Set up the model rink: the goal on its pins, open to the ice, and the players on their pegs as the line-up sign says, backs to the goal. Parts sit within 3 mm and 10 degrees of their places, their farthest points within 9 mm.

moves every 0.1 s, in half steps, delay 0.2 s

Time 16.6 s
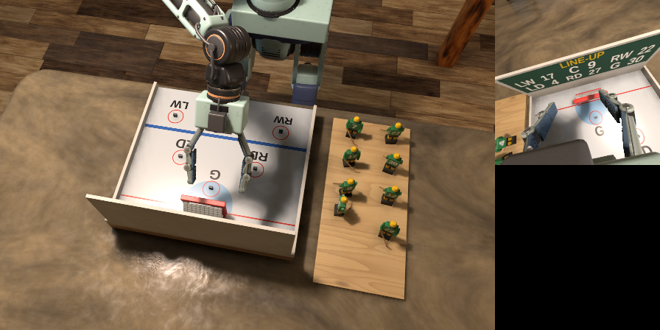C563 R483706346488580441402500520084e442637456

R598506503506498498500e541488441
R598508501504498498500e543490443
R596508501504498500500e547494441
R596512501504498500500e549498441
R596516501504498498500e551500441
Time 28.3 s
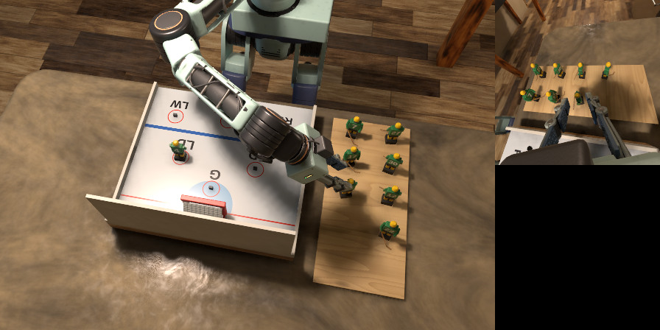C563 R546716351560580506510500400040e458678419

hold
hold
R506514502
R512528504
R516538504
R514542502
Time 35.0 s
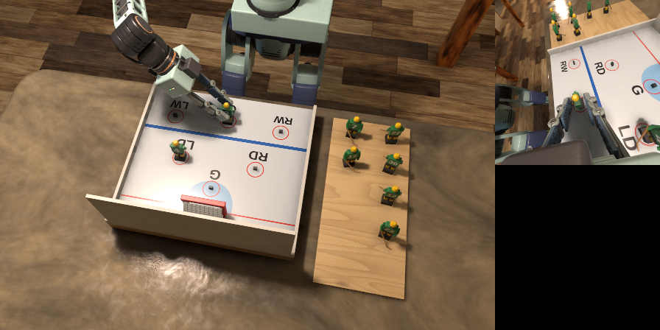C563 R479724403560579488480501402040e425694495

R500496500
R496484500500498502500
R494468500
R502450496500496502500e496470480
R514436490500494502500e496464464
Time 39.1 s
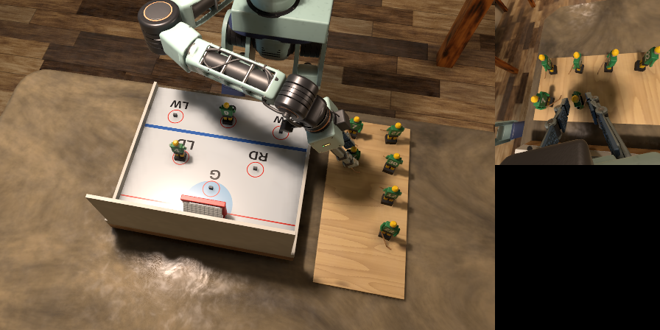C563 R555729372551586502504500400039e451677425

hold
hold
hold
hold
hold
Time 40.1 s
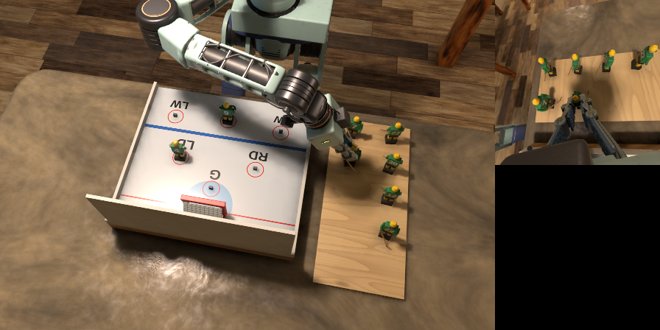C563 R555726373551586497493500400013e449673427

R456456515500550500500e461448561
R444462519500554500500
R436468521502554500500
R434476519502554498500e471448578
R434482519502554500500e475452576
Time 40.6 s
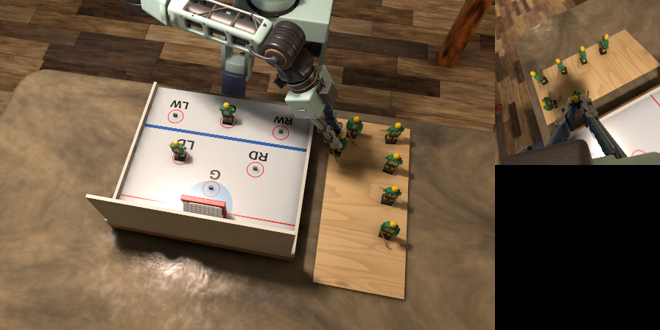C563 R542714376544586473448499415013e439658444

R432484521502554500500e485450574
R432484521502554500500e491448572
R430484523500554500500e497450572
R428484523500554502500e505450564
R430484521502554502500e509452558
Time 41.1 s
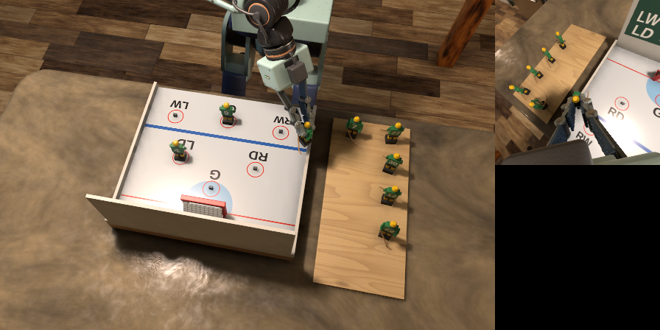C563 R523709382525585455413500451013e435645465

R432484521502556500500e515452552
R430486523502556500500e517454550
R430484523500554500500e521458544
R430484521500554502500e523458540
R430484523500556502500e526458532
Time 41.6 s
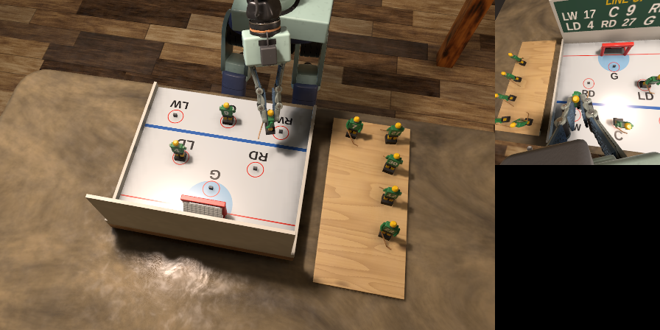C563 R504705388500586448400500501013e438633481

R432484523502556500500
R430484523502554500500
R430484523500554500500
R430484525500556502500
R432486525500554502500
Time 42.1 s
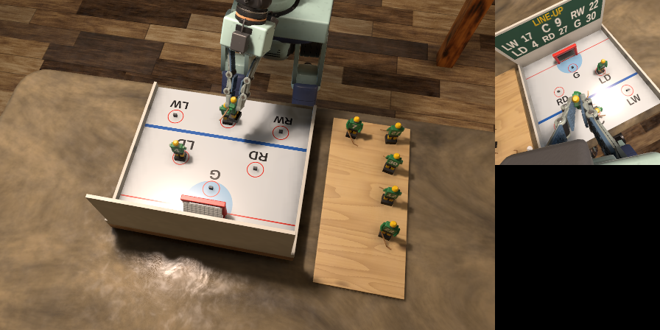C563 R485700395474586456414501551013e445622489

R430490523500554502500e526472506
R430494525500554500500e526476502
R430498525502556500500e526476496
R430504525502556502500e524476488
R434514523500554502500e520480482
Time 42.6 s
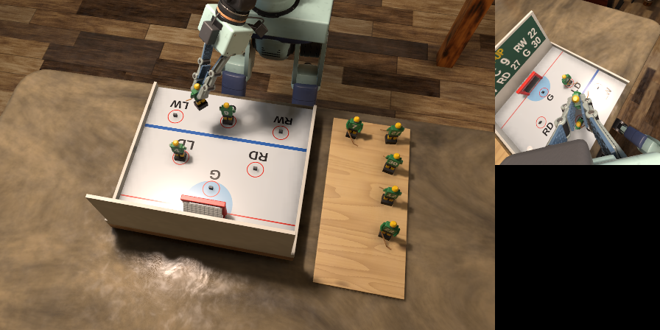C563 R466698402456586475451500587013e452615491

R440528523500554502500e518484470
R450544521500554502500e511492454
R464552514500550502500e503502444
R480554508500544500500e495512440
R492548504500536500500e491516444
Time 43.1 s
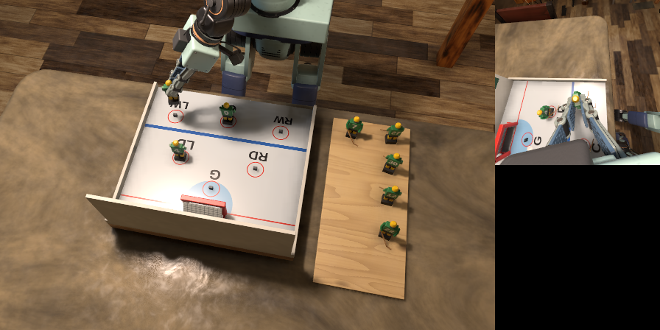C563 R451707407448586501500499600013e456612481

R498538500498526500500e491516458
R502526500498516500500e492514474
R502516500
R500508500
hold
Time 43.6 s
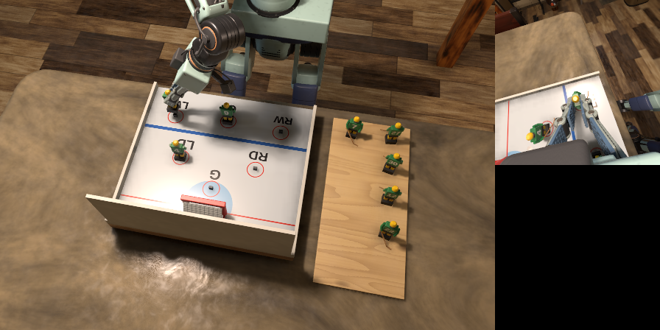C563 R450717407450586511522500597013e454616471

hold
hold
R500506500500498500500
R502512498498496500500
R502514498
R500512498498498500500
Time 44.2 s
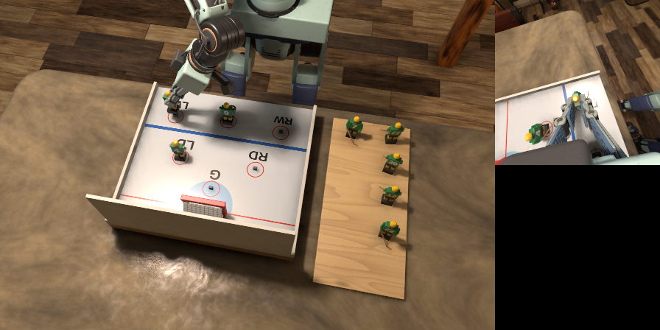C563 R450718407450586510521500598013e453616471

R500514498
R500516500
R500518500
R500520500
R500518500
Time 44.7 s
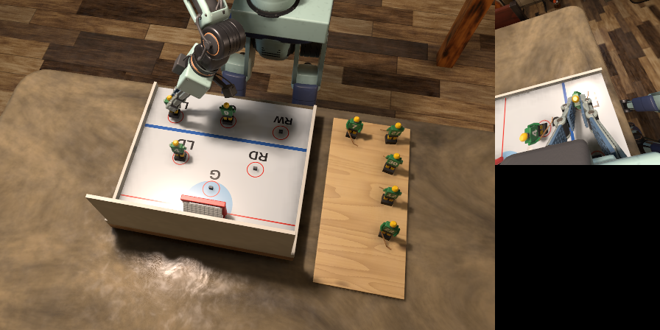C563 R450722407449586509520502598013e453618469

R500514500
R500506502
R500500502e496504506
hold
hold
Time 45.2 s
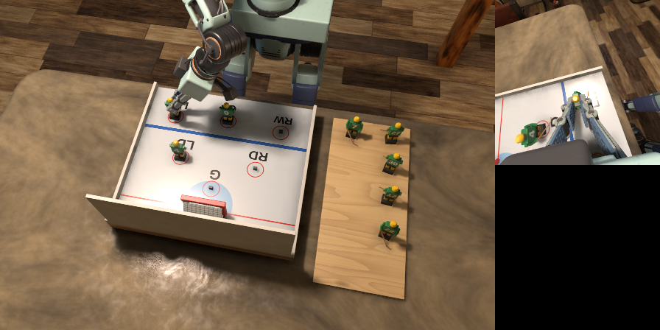C563 R450724407449586509520502598013e452618468

hold
R500500500502500500540
R500500500502500500540
R500498500500500500540
R500498500500500498537
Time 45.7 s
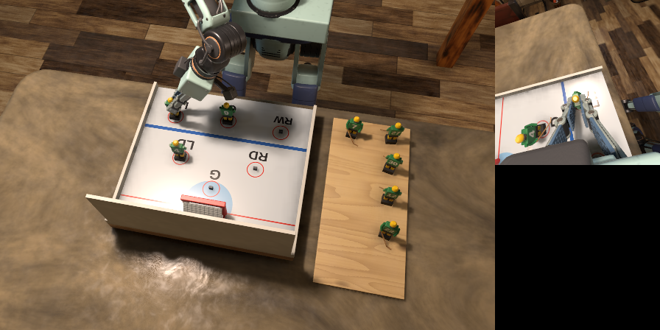C563 R450724407449586509520501598019e452619468

R500500500
R498500500500500500500
R500500500
hold
R502492500500496500500
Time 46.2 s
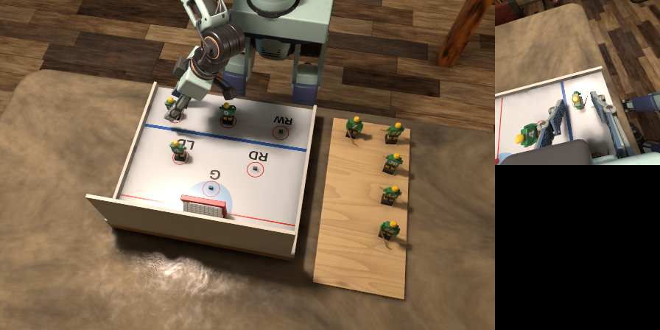C563 R450723407450586509520501598061e452619469

R504476498500490500500
R516458498500484502500
R532442496500478502500e524468532
R554440493500472502500e526470530
R576448491500466502500e530472518
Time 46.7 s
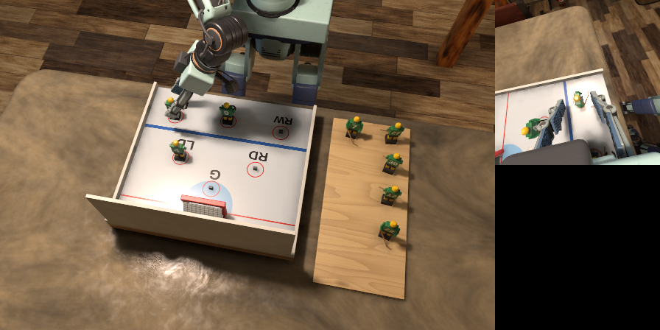C563 R452717407448585504510501599061e456613474

R596464491500464502500e528478500
R604480489500464502500e526484482
R606494489502466502500e528488468
R606502489502466502500e529490460
R610504491500464502500e531490458
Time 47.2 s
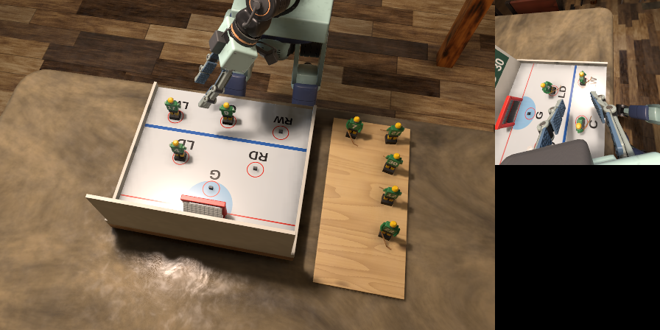C563 R476706404448584487478501598061e464607473

R608506491500464500500e535488456
R608506489500464500500e539490453
R606506489500464500500e543492453
R610506489500464500500e549492453
R610508489498464500500e551494455
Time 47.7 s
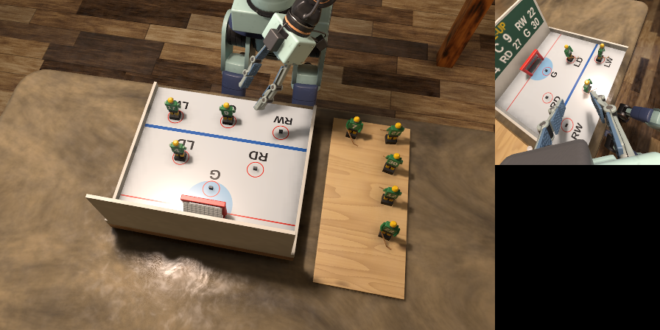C563 R506707402453583470447500585061e476604460

R608506489498464500500e553498457
R608506489500464500500e551500457
R608506489500464500500e551502457
R608506491498464500500e551506459
R610506491498464500500e549510457
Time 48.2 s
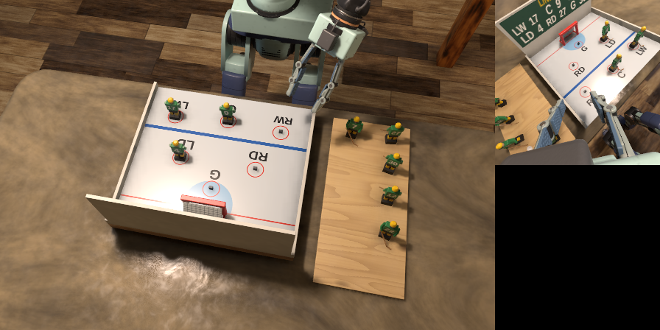C563 R536709399464582455421500562061e492603448

R610506491500464500500e547514457
R610506489498462498500e547518457
R608506489498462498500e545520459
R604508491498464500500e545522461
R590512493498470500500e542524465
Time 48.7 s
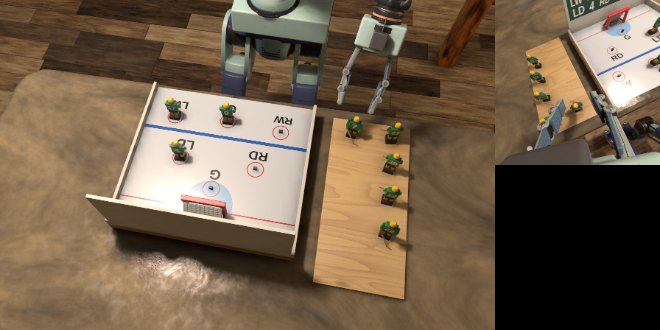C563 R567710396481581444405500531061e507608436

R570518495498476498500e532524470
R546526495498482498500
R526526498500488498500
R512520500500494498500
R500512500
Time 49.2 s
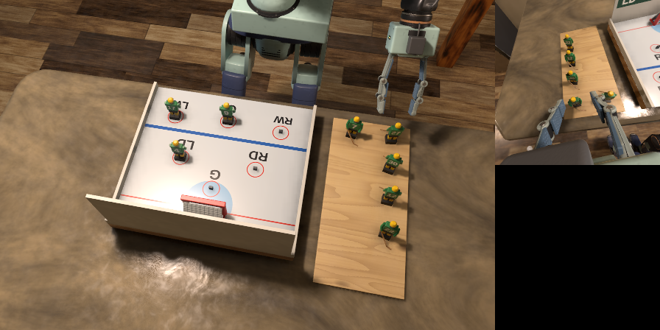C563 R586715395494580440400499509061e516614428

hold
hold
hold
R502512498
R506526494
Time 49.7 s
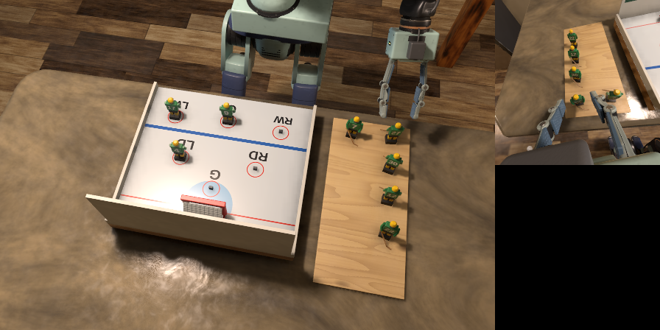C563 R587717395496580440400500507061e516614428

R506536488
R504540486
R502538486
R500534488
R500522492e504518484
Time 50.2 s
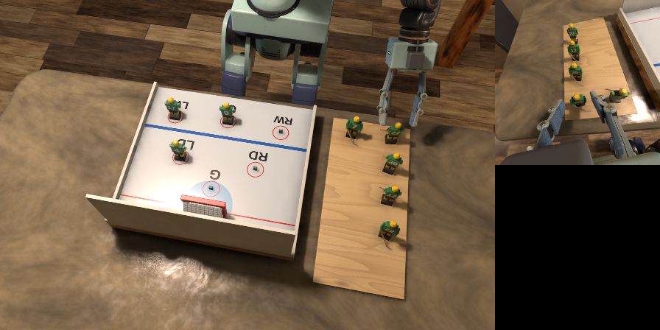C563 R588726392496580440400500507061e521620423

R500514496e500514488
hold
hold
hold
R500500500500500500460
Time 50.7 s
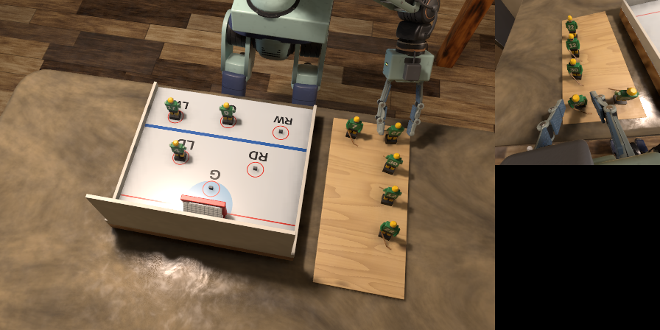C563 R588730390496580440400500507061e521622420

R500500500500500500460
R500500500500500500460
R500500500500500500460
R500500500500500500460
hold
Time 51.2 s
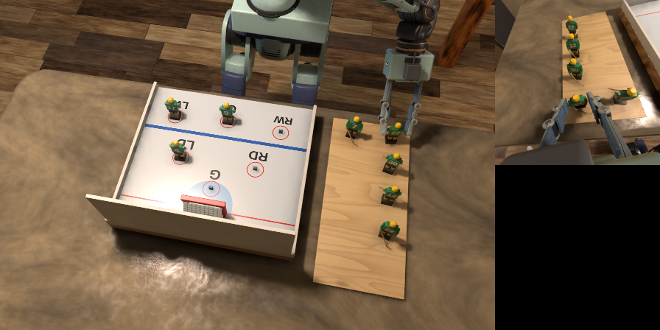C563 R588730391496580440400500507041e521622420

hold
hold
R500492500
R500476500500502500500
R496454498
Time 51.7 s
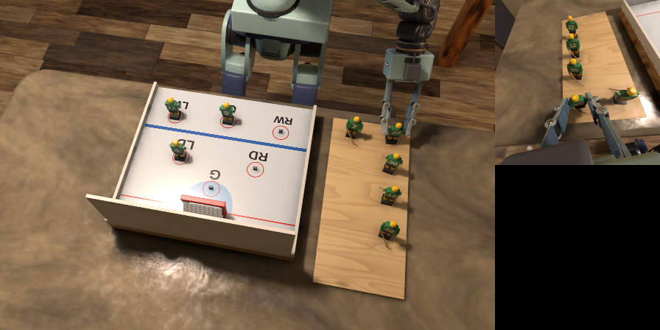C563 R588730391496580440400500507040e521622420

R490432496500504500500
R474420494500504500500e455456543
R454418489500504500500e435454551
R430434483500504500500e425458559
R412452479500504500500e417466561
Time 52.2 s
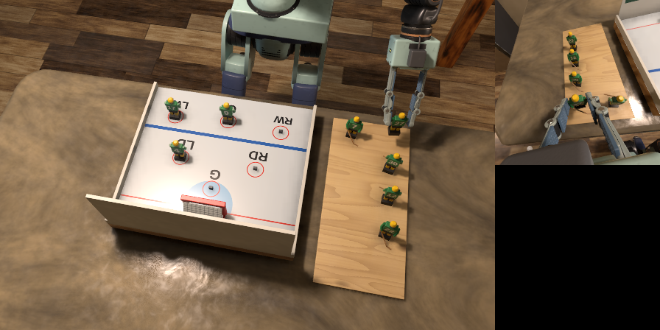C563 R584714390495580440400501510040e510611431

R402472477500504502500e417480553
R398486475500504502500e419490547
R396500475500506500500e421500543
R396508475e423508539
R396512475500504502500e426514537
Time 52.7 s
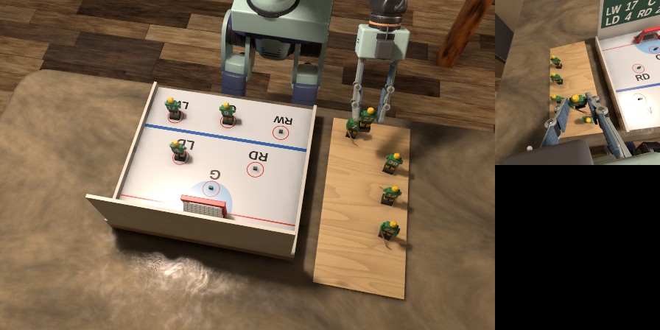C563 R558704383493580441401501513040e486606445

R398514475500504502500e430516537
R398516475500506500500e433520539
R396514475e437520541
R398514475500504502500e441522541
R398516477500504502500
